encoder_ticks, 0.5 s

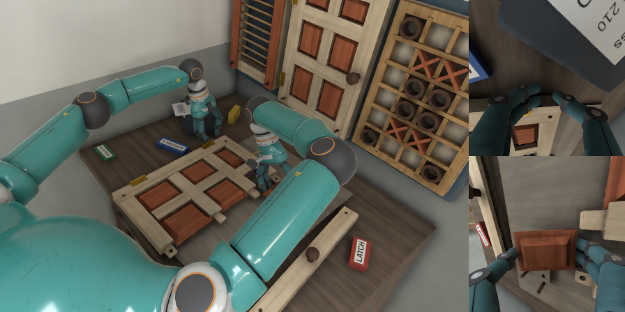R joints 138 58 -110 86 108 -100 -18, 532 -257 47, -18 -42 -89, 36 81 -46, 84, tips 0 -52 146, 12 49 147, -12 49 146. L joints 123 31 -78 40 -75 81 12, 693 20 38, 10 -27 -96, 91 -37 19, 18, tips 0 18 146, 12 -17 147, -12 -17 146. Torso joints 371. Base. Camera -165 -346 742, 72 24 -65, 36 -93 6
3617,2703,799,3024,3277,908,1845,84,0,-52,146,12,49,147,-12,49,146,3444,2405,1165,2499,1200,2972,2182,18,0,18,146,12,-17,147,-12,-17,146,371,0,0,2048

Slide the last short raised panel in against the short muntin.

3611,2712,816,3026,3284,934,1845,69,0,-41,146,12,41,147,-12,41,146,3444,2405,1165,2499,1200,2972,2182,18,0,18,145,12,-18,147,-12,-17,146,371,0,0,2048
